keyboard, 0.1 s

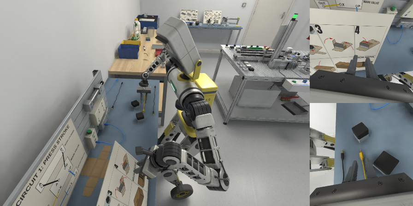R -71 772 976, -2 75 -66, -100 0 2, 23. L -53 618 339, -58 79 18, 30 0 95, 24. Base. Camera 834, 2 62 78, 100 -2 0

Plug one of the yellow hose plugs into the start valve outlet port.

R> f11 s9
